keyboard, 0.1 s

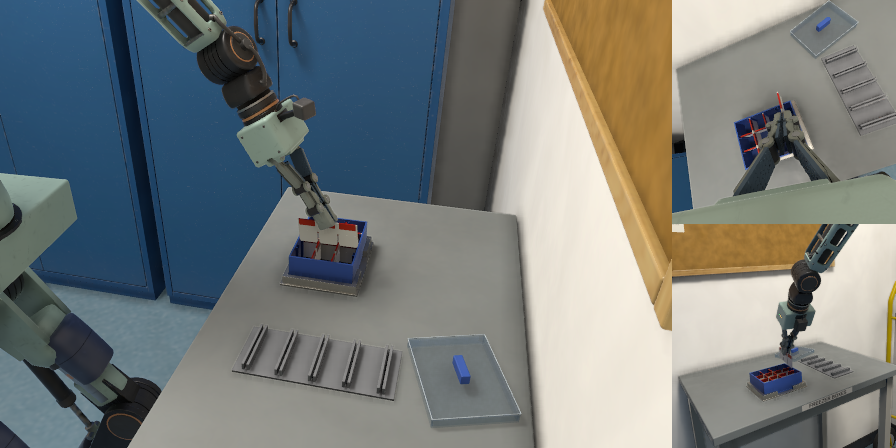R -8 484 822, 51 84 -17, -32 1 -95, 1. Base. Camera 608, 1 52 85, 100 -2 0

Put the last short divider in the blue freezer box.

> a1 f4 w4 q2 x1
